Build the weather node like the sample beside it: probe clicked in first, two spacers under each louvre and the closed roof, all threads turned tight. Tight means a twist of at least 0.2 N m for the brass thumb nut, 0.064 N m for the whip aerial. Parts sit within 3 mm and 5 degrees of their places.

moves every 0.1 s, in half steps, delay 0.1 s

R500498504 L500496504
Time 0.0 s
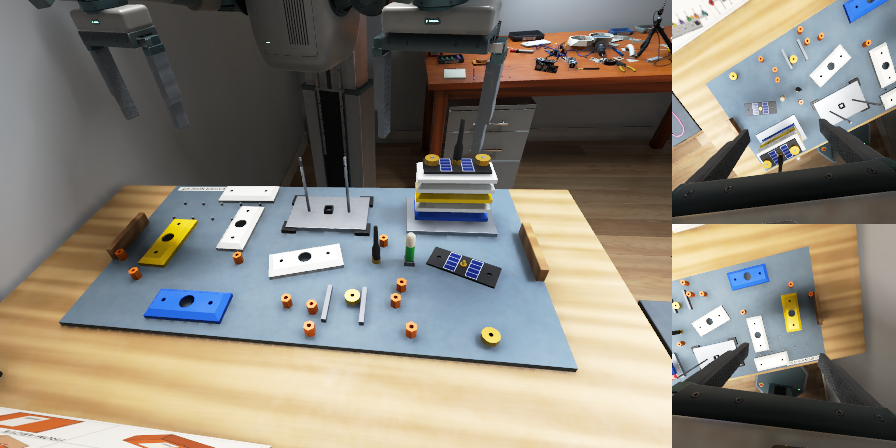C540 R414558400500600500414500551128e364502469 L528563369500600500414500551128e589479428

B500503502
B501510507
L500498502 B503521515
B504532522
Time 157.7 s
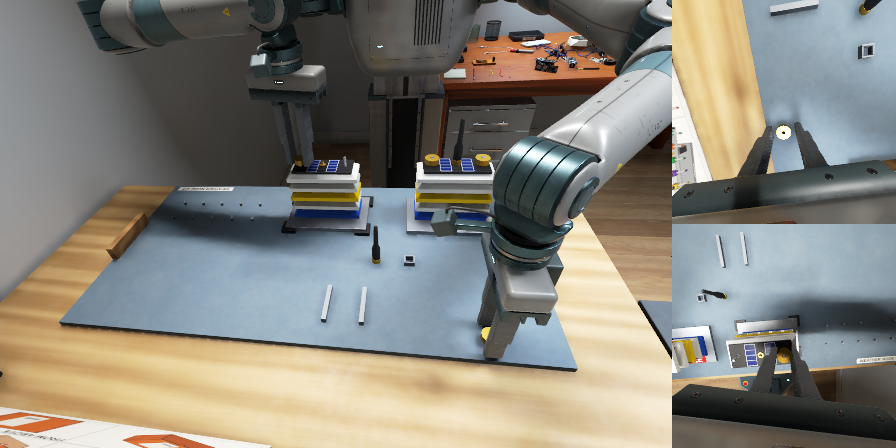C540 R475586401500600500412500548025e398522436 L544618320500600500516500599040e608538376

R503500501500658500500
R503500501500652500500
R501500504500614500500
R501500504500568500500
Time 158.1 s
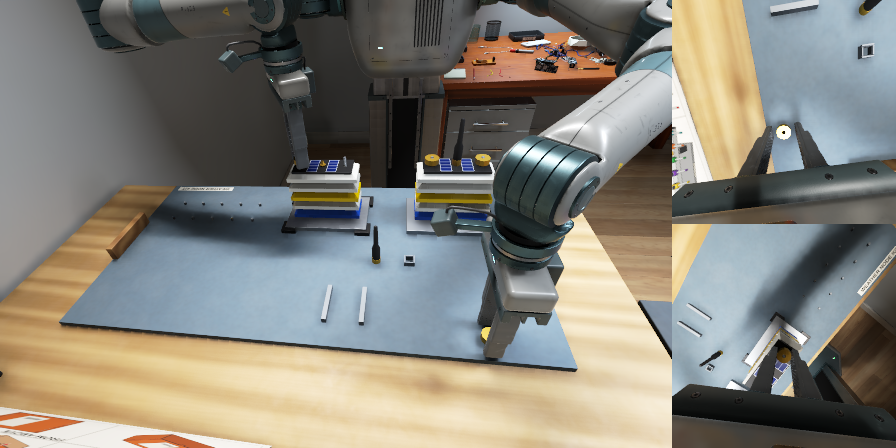C540 R475586401500600500479500598025e398522436 L544617320500600500516500599040e608538376

hold
hold
hold
hold
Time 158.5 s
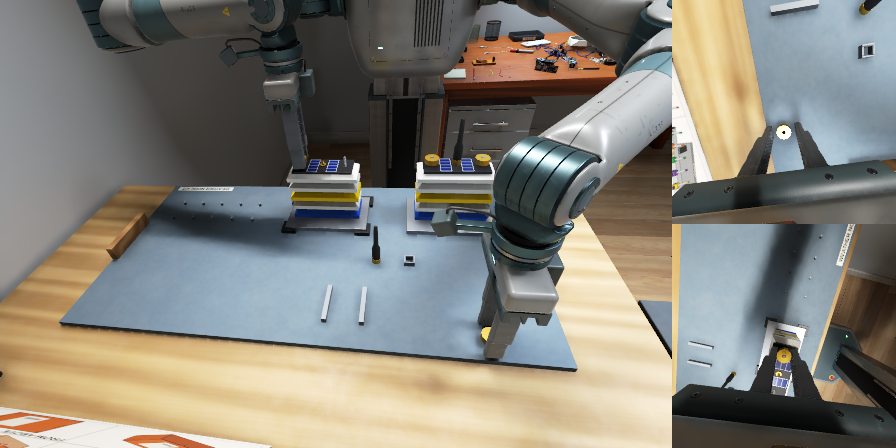C540 R475586401500600500508500600025e398522436 L544617320500600500516500599040e608538376

R501500504500500500510
R501500504500500500508
hold
R503498501
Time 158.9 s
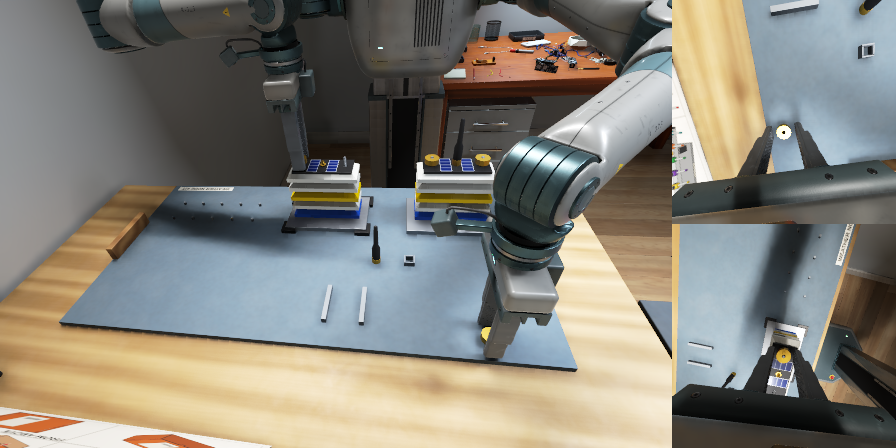C540 R475586401500600500509500600033e398522436 L544617320500600500516500599040e608538376

R503498501500478500500
R503498501500434500500e503496497
R503498501500390500500
R501498502500360500500
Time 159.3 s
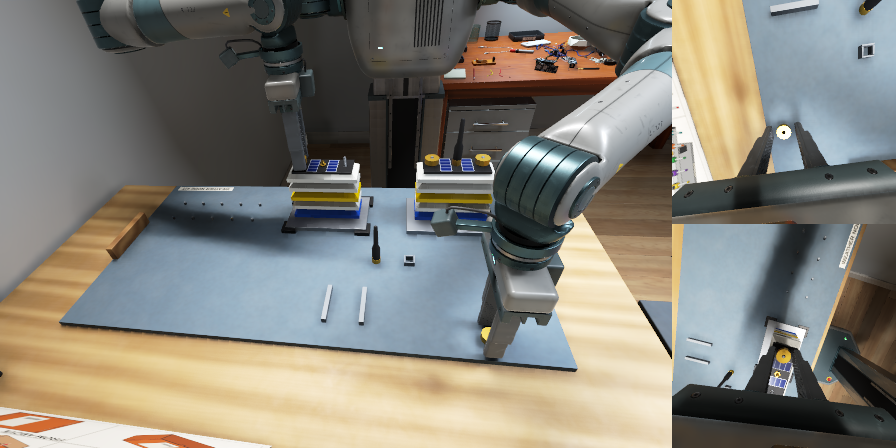C540 R475586401500600500498500600033e398522436 L544617320500600500516500599040e608538376

R501498502500348500500
R501498502500344500500
R503496501498344501500e503504497
R503498501498342501500
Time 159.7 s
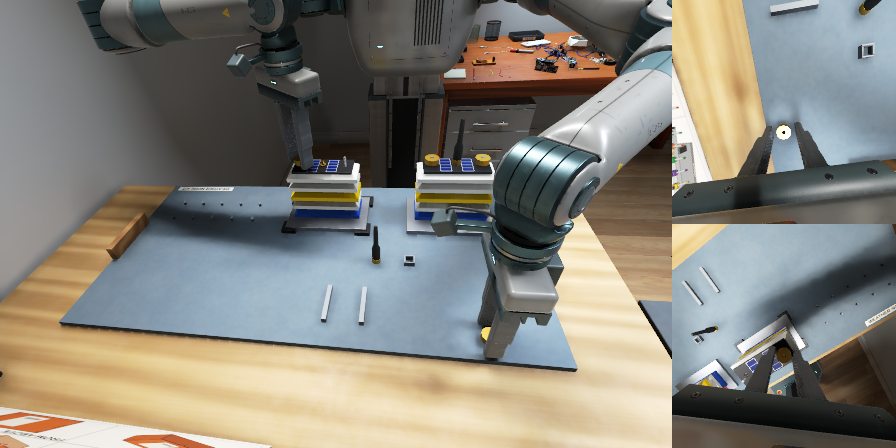C540 R475586401500600500429500570033e398522436 L544617320500600500516500599040e608538376

R503498501500342500500
R501498502500342500500
R501498502500344500500e503506497
R501498502500344500500
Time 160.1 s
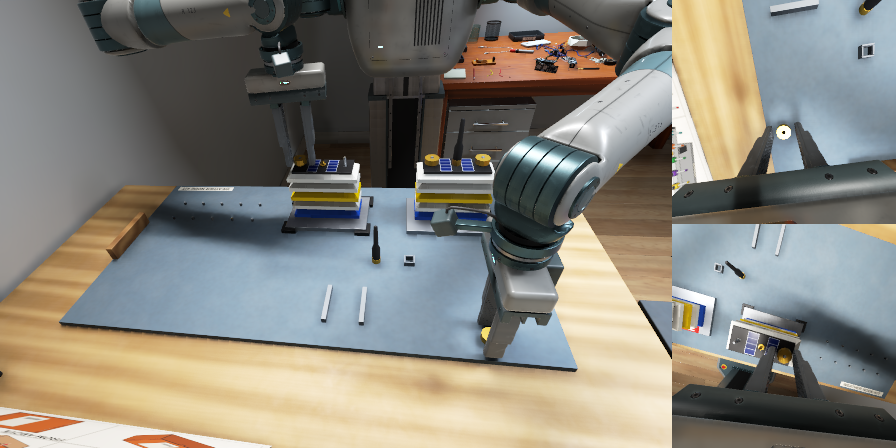C540 R475586401500600500400500492033e398523436 L544617320500600500516500599040e608538376

R501498502500344500500
R503498503500342500500
R503498501498342501500e501504497
R503498501498342501500
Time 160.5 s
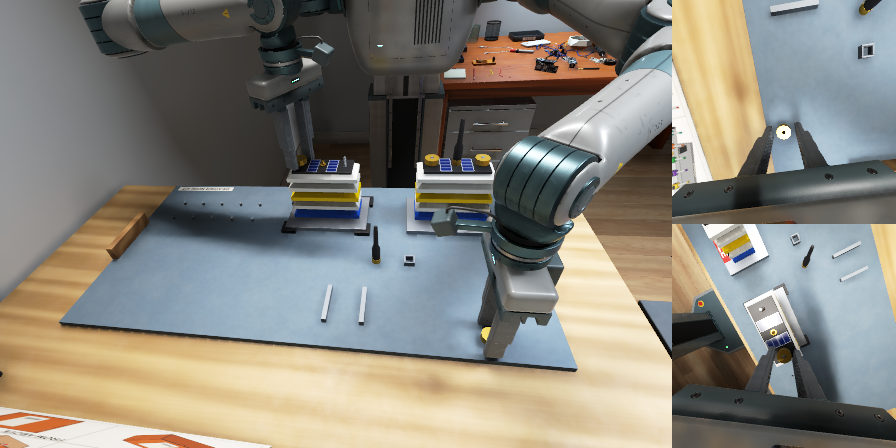C540 R475586401500600501440501420033e398524436 L544617320500600500516500599040e608538376

R501498502498344501500
R501498502500344500500
R501498504500344500500e501500497
R503498501500342500500
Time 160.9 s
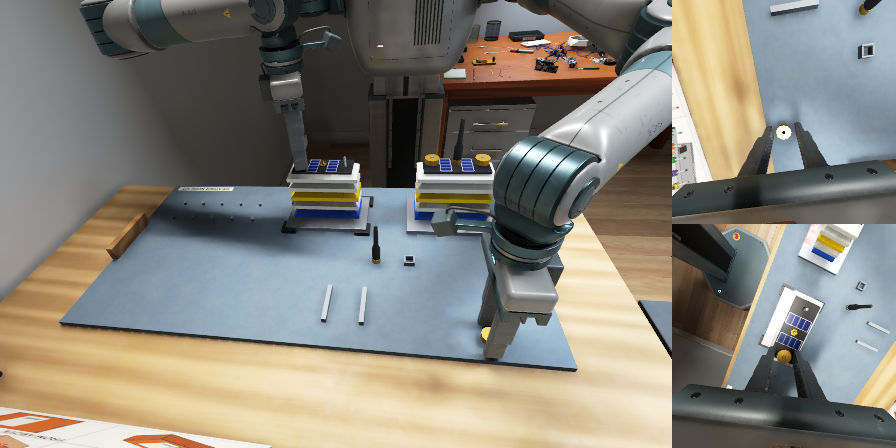C540 R475586401500600500521500402033e398524436 L544617320500600500516500599040e608538376

R503498501500342500500
R503498501500342500500
R501498502500344500500
R501498502500344500500
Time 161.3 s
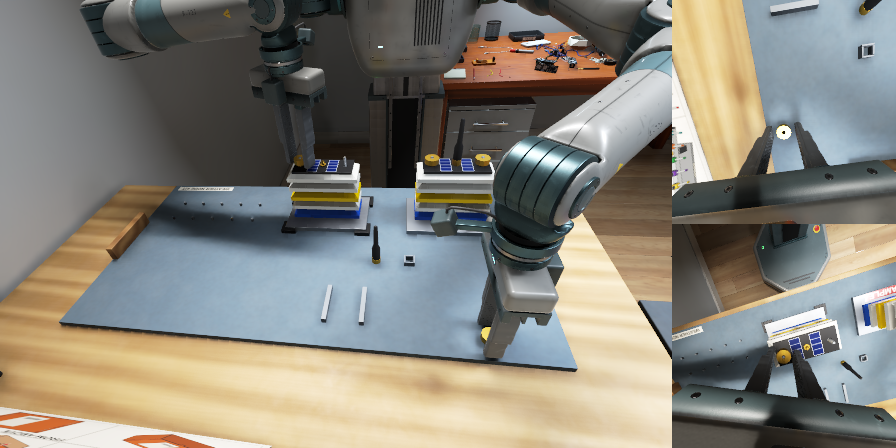C540 R475586401500600500588500452033e398525436 L544617320500600500516500599040e608538376

R501498504500344500500e499500498
R503498503500342500500
R503498503499342498500
R503498501499354498500
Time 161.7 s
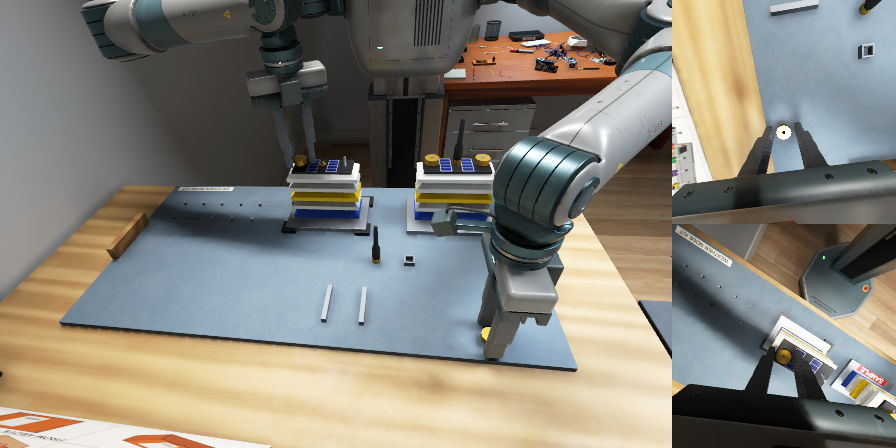C540 R475586401500600500594500534033e398525436 L544618320500600500516500599040e608538376

R501498502500396500500
R501498502500442500482
hold
hold
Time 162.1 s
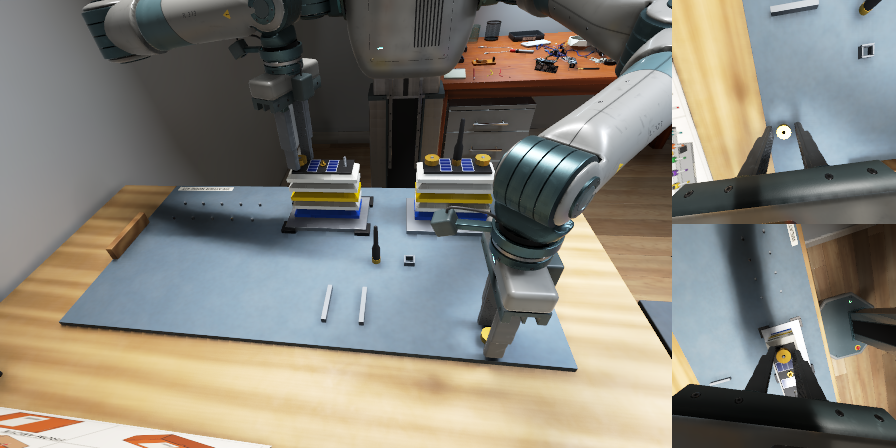C540 R475586401500600500554500584029e398526436 L544617320500600500516500599040e608538376

R503498503500498500500
R503498503500510500500
R503498503500552500500
R503498503500598500500e498494501
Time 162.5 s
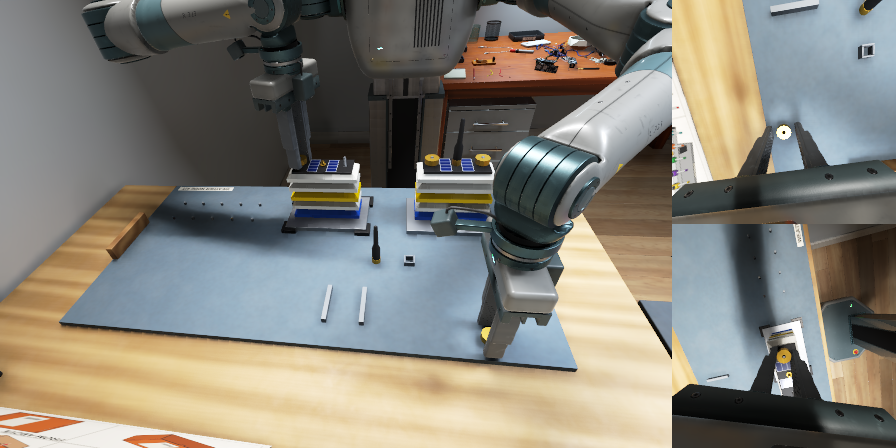C540 R475586401500600500552500585025e398526436 L544617320500600500516500599040e608538376

R503498503500634500500
R503498503500650500500
R503498503500654500500
R503498503500656500500
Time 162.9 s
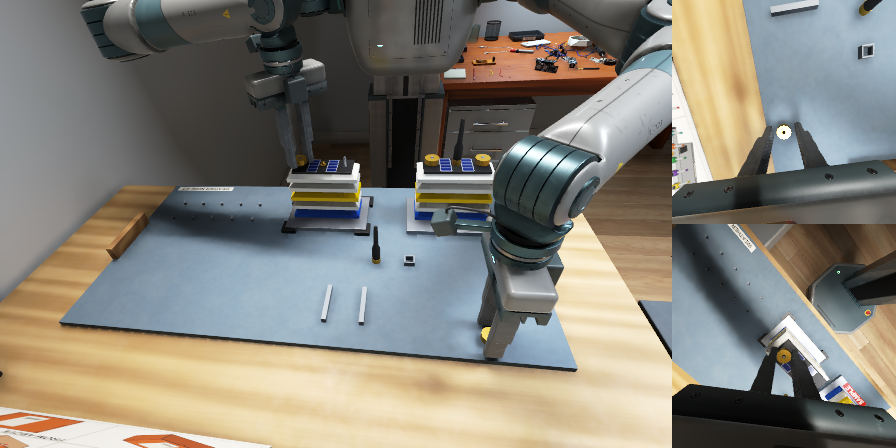C540 R475586401500600500586500550025e398525436 L544617320500600500516500599040e608537376

R503498503500656500500e501496497
R503498503500658500500
R503498503500658500500
R503498503500658500500
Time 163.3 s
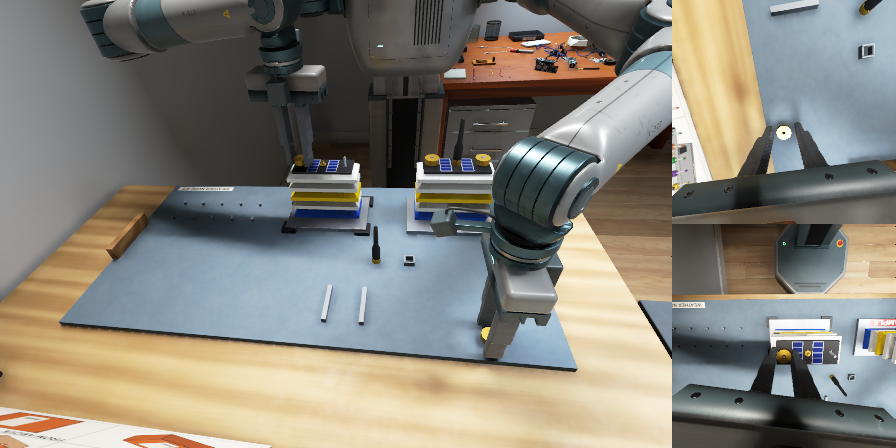C540 R475586401500600500591500459025e398525436 L544618320500600500516500599040e608538376

R503498503500656500500
R503498503500656500500e501496497
R503498503500656500500
R503500503500658500500
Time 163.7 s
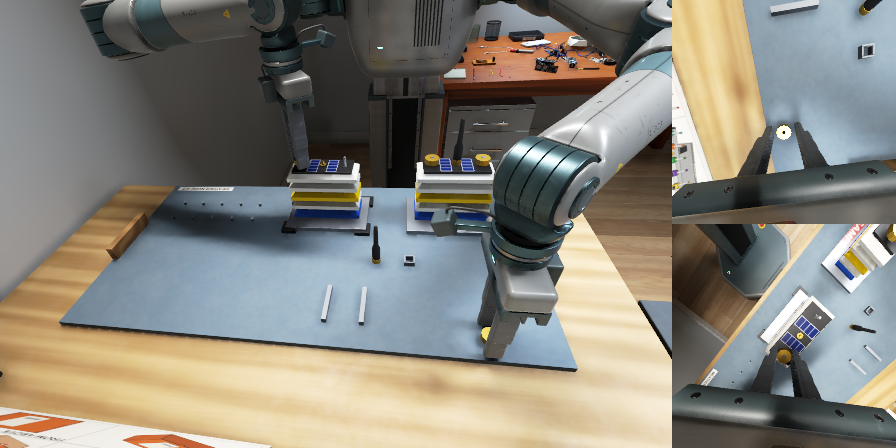C540 R475586401500600500529500404025e398525436 L544617320500600500516500599040e608538376

R503500503500658500500
R503500503500658500500e501498497
R503500503500658500500
R503500503500658500500
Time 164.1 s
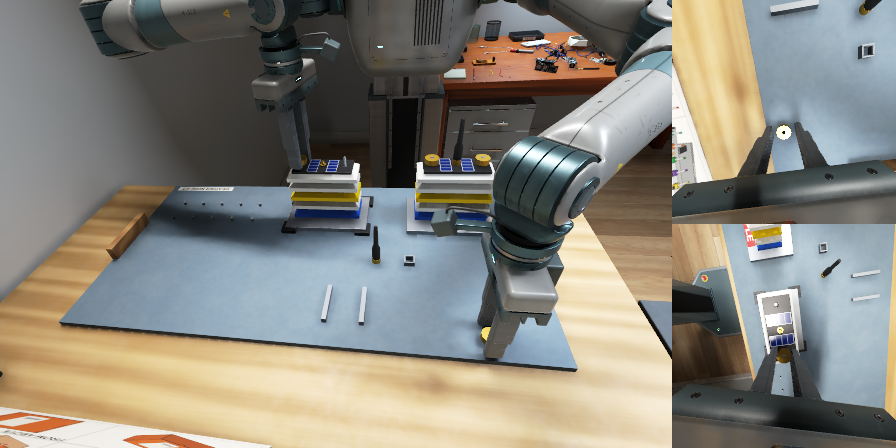C540 R475586401500600500447500415025e398524436 L544617320500600500516500599040e608538376

R503500503500658500500e500494500 Le491504499
R503500503500656500500
R503500503500656500500
R503500503500656500500
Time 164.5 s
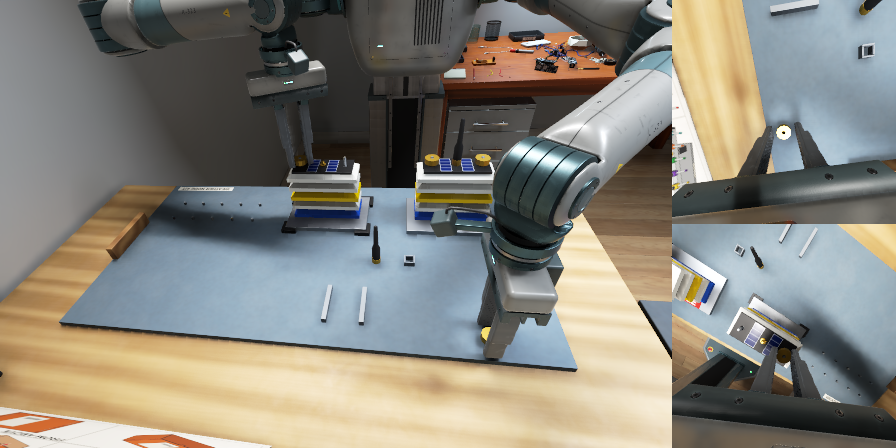C540 R475586401500600500401500485025e398523436 L544618320500600500516500599040e608538376

R503500503500658500500
R503500503500658500500e498494501
R503500503500658500500
R503500503500658500500
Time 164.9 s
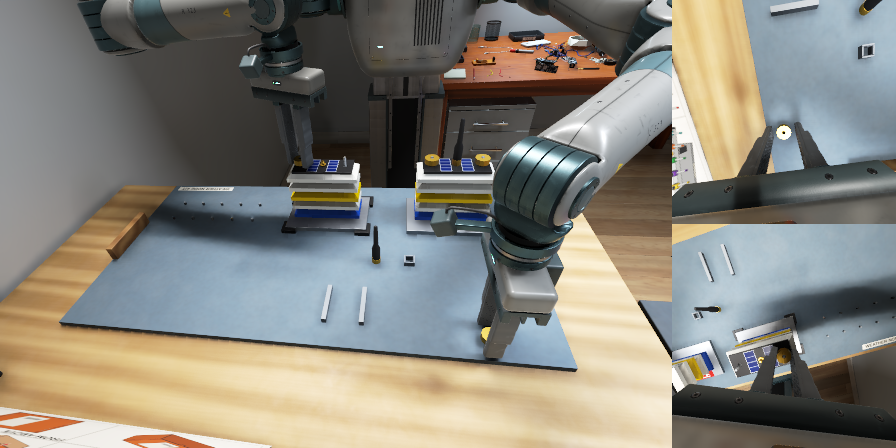C540 R475586401500600500417500556025e398522436 L544617320500600500516500599040e608538376

R503500503500654500500
R503500503500618500500
R503500503499572498500
hold
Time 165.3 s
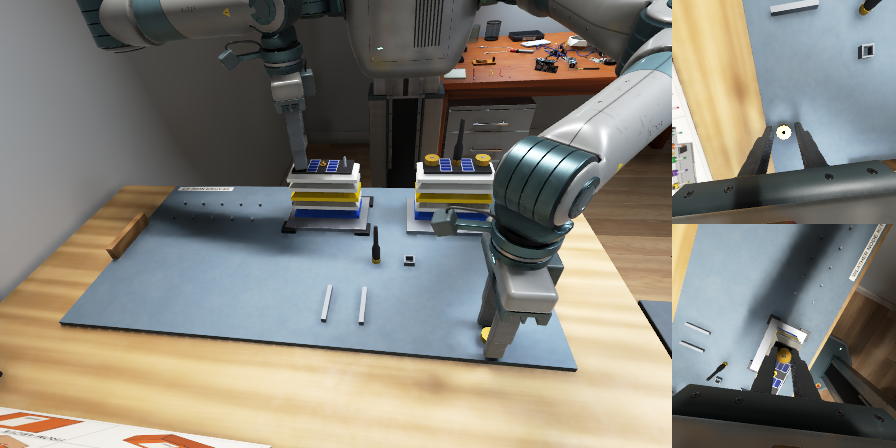C540 R475586401500600500495500600025e398521436 L544617320500600500516500599040e608538376

hold
R503500503500502500500
hold
hold
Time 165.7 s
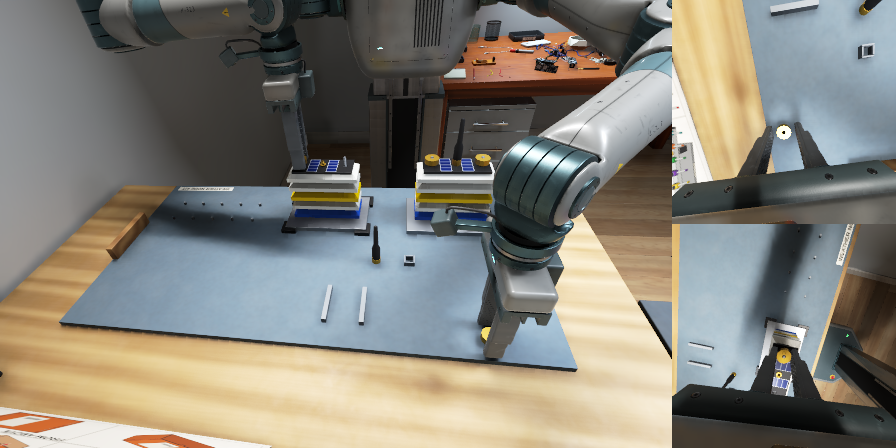C540 R475586401500600500509500600025e398521436 L544617320500600500516500599040e608538376

R503500503500500500510
R503500503500500500509
hold
hold
R501496502500482500500
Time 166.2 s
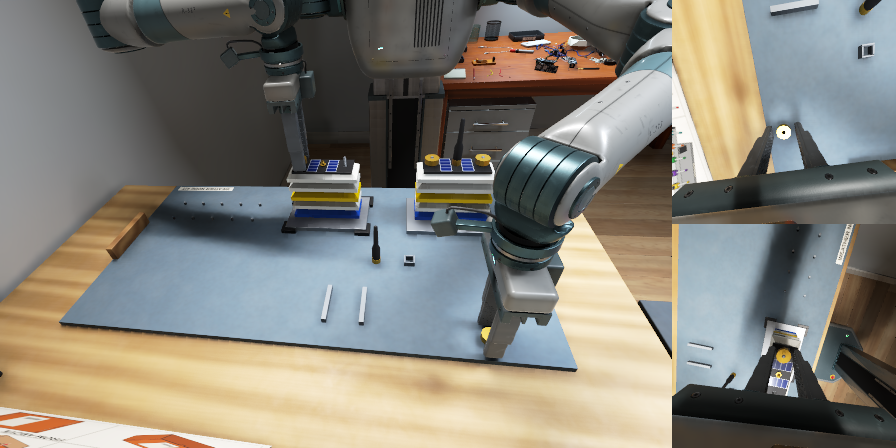C540 R475586401500600500509500600034e398522436 L544617320500600500516500599040e608538376

R501496502500438500500
R501498502500392500500
R501498502500362500500e503504497
R501498502500348500500
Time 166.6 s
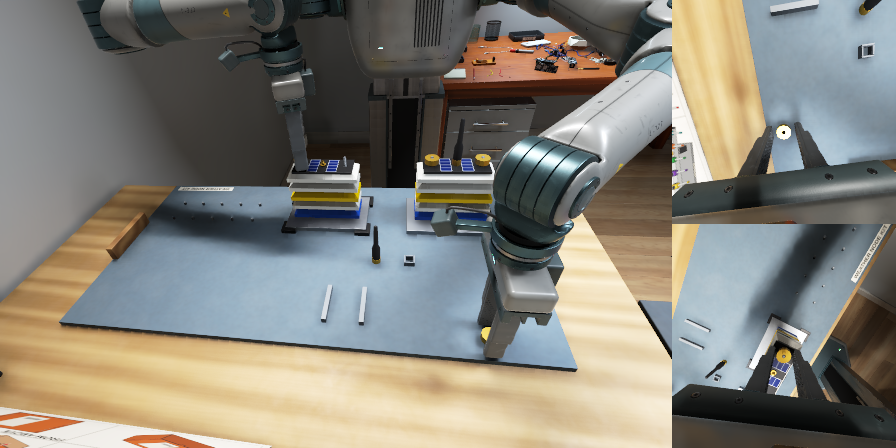C540 R475586401500600500484500599034e398522436 L544617320500600500516500599040e608538376

R501498502500344500500
R503500501498344501500
R503500501498344501500e501504497 Le494504500
R503498501498344501500
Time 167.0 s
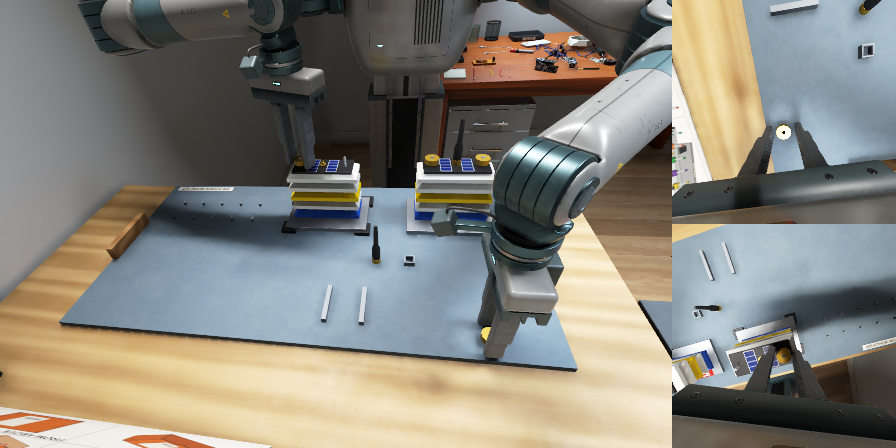C540 R475586401500600500411500546034e398523436 L544618320500600500516500599040e608538376

R501496502500342500500
R501496504500342500500
R501498502500342500500
R501498502500344500500e502504495
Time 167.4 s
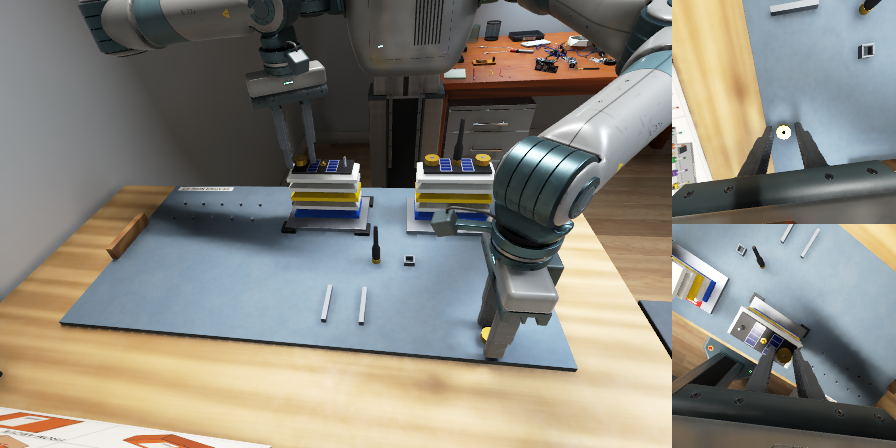C540 R475586401501600500407501463034e398523436 L544617320500600500516500599040e608538376

R503498501498344501500
R503498501498344501500
R503498503498342501500
R501498504500342500500e503502497
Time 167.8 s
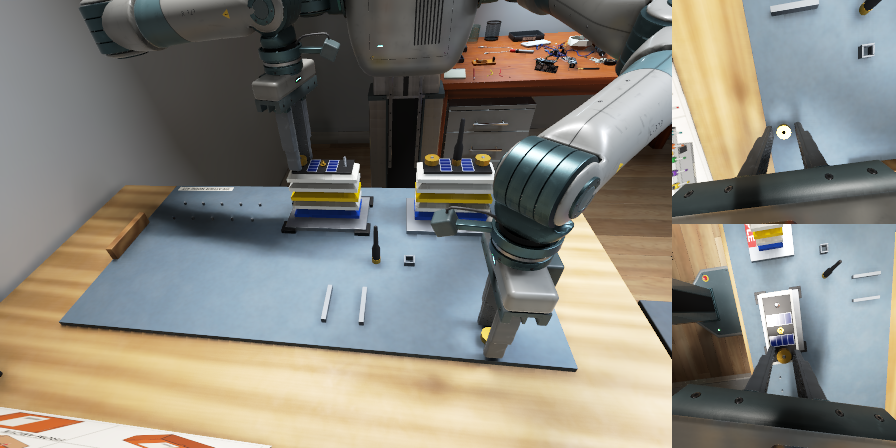C540 R475586401500600500466500406034e398524436 L544617320500600500516500599040e608538376

R501498502500342500500
R503498501500342500500
R503498501498344501500
R503498501498344501500
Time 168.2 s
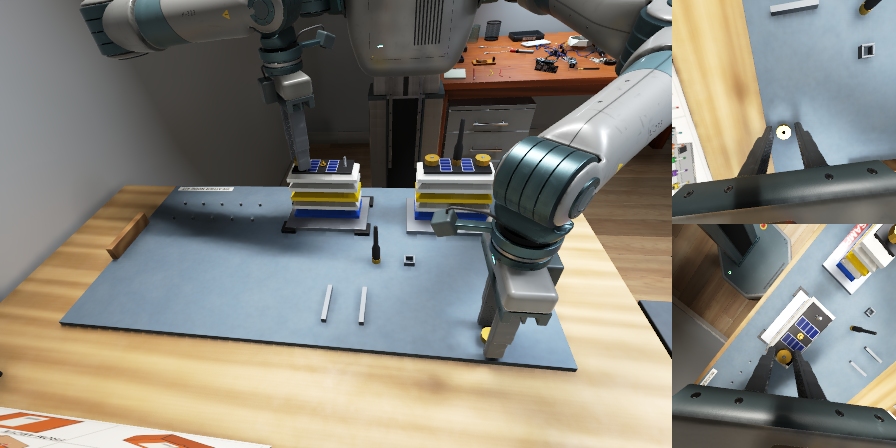C540 R475586401500600501540500408034e398524436 L544617320500600500516500599040e608538376

R501498502498344501500e501500497
R501498502500342500500
R501498504500342500500
R503498501500342500500
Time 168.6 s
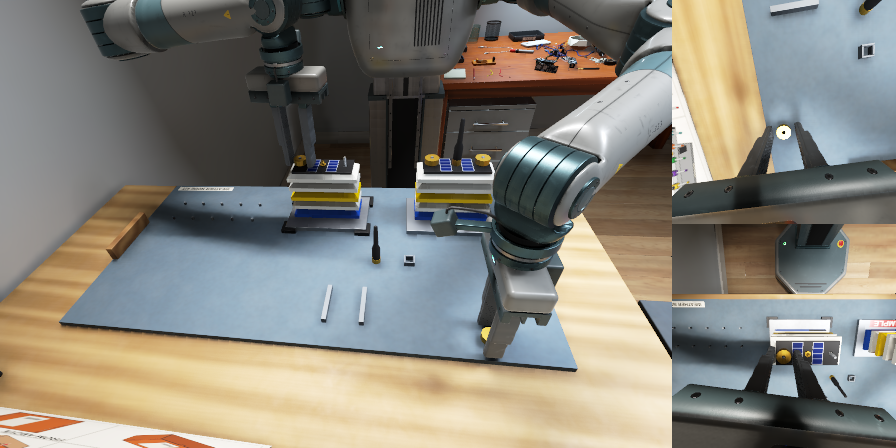C540 R475586401500600500598500480034e398525436 L544618320500600500516500599040e608538376

R503498501500344500500
R503498501500344500500e503506497
R501498502500350500500
R501498504500390500500
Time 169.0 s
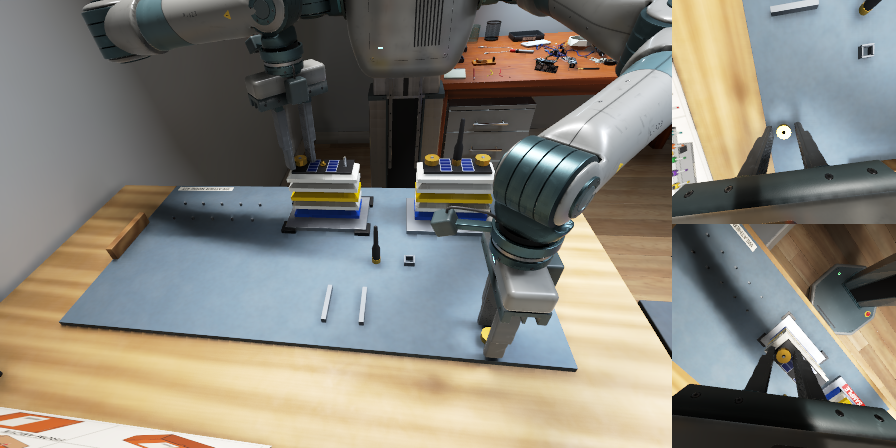C540 R475586401500600500580500560034e398526436 L544617320500600500516500599040e608538376

R501500504500436500478
hold
hold
hold
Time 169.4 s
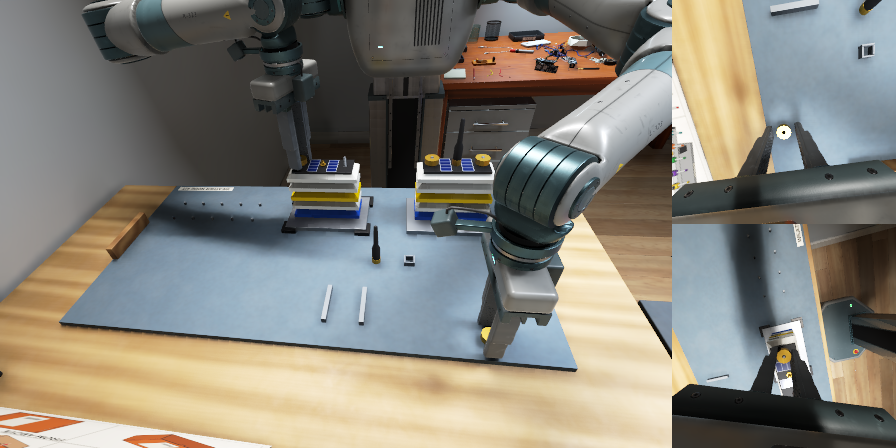C540 R475586401500600500552500586024e398526436 L544617320500600500516500599040e608538376

R503498503500508500500
R503498503500548500500
R503498503500594500500e499494498
R501498504500630500500
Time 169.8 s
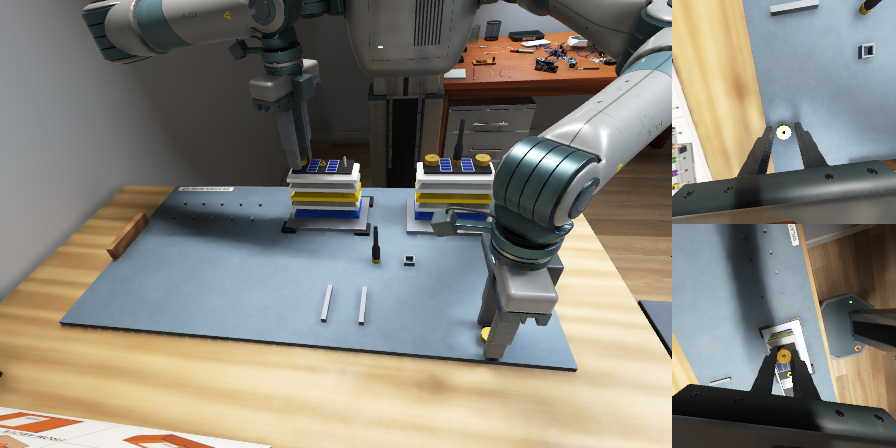C540 R475586401500600500561500579024e398526436 L544618320500600500516500599040e608538376

R501498504500650500500
R501498504500656500500
R503498503500658500500
R503498503500658500500
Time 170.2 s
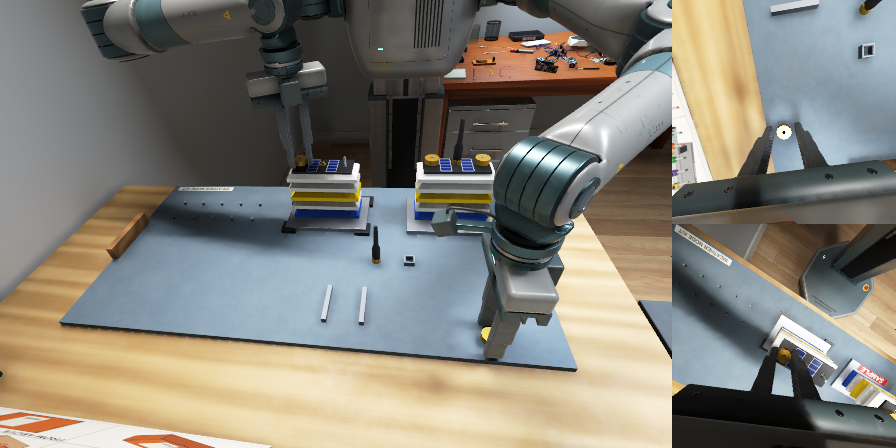C540 R475586401500600500599500514023e398525436 L544617320500600500516500599040e608538375

R503498503500658500500e501494497
R503498503500658500500
R503498503500658500500
R503498503500660500500
